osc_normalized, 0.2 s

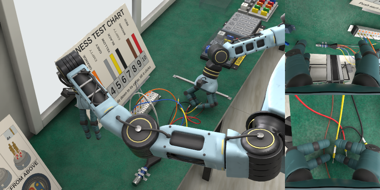R 381 -171 6, 4 51 -86, 100 -7 0, 8, tips 19 -12 109, 19 12 109, -19 13 109, -19 -13 109. L 560 182 172, -31 -14 -94, 21 -97 8, 112, tips 19 66 131, 19 -66 131, -19 -66 131, -19 66 131. Base. Camera 16 854 1121, 36 -61 -70, -85 -52 1

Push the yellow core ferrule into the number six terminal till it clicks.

[0.001, 0.038, -0.003, 0.007, -0.002, -0.057, 0.85, 0.000, 0.000, 0.000, 0.000, 0.000, 0.000, 0.000, 0.000, 0.000, 0.000, 0.000, 0.000, 0.000, 0.000, 0.000, 0.000, 0.000, 0.000, -1.00, 0.000, 0.000, 0.000, 0.000, 0.000, 0.000, 0.000, 0.000, 0.000, 0.000, 0.000, 0.000, 0.000, 0.000, 0.000]
